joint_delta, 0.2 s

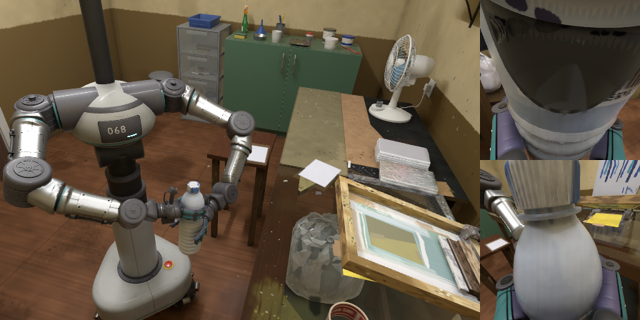R joints 81 16 72 80 26 -21 -36, 370 123 106, 8 98 -17, 100 -9 0, 31, tips 0 -23 95, 8 19 95, -8 20 95. L joints 67 50 72 93 42 -31 -65, 378 74 40, 42 -90 -11, -91 -42 3, 71, tips 0 41 98, 8 -42 98, -8 -41 98. Torso joints 234. Camera 905 -120 641, -70 46 -55, 51 86 6

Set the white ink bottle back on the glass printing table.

R502500499502500502502485t500525491i500481495m500480494 L500500500500500500500493t500497500i500504500m500503500
